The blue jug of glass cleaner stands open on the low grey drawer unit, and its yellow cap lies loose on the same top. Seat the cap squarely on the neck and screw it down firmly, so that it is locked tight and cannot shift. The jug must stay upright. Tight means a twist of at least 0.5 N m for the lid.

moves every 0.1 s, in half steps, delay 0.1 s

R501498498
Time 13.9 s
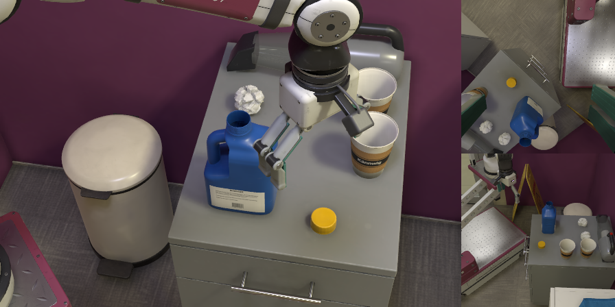C550 R516685400499600500417499445120e432600392

R502508511
R508526531500498500500
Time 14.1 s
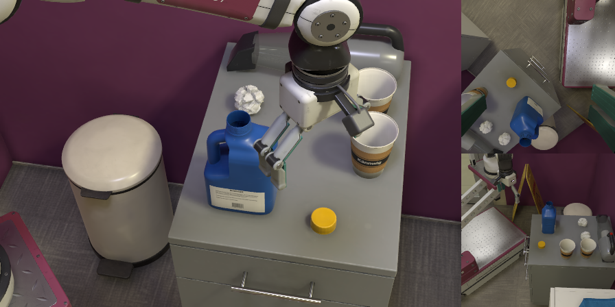C550 R516685400499600500417499445120e432600392

R514544550500496500500
R517560566500494500500
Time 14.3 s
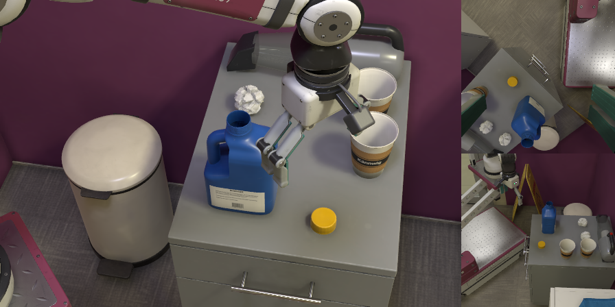C550 R517689405499600500417499444120e433601393

R517570570501494498500
R518574568501494498500
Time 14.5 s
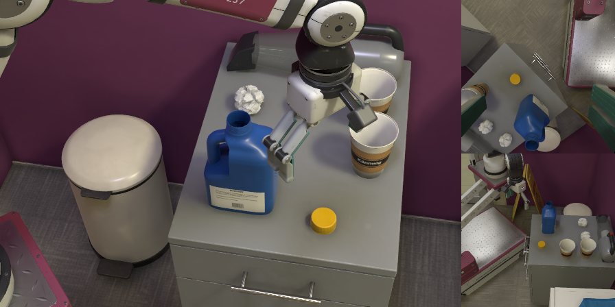C550 R519696413499600500419499442120e437604396

R517576564500494500500
R516580561503494499500
